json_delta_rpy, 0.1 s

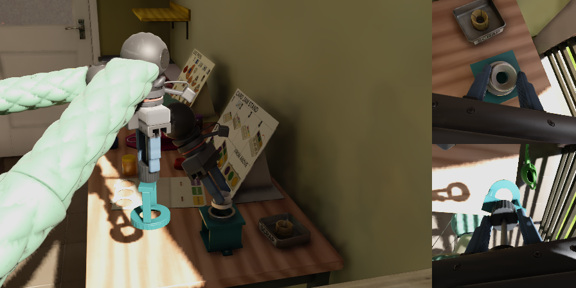R 598 -443 280, 0 0 -100, 17 -98 0, 42. L 794 -371 134, 43 -36 -83, -65 -76 0, 41. Camera 407 -1232 637, 37 86 -37, 92 -38 3

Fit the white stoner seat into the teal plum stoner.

{"right": {"grip": 0.29}, "left": {"position": {"x": 0.2, "y": 0.4, "z": -3.4}, "grip": 0.30}}
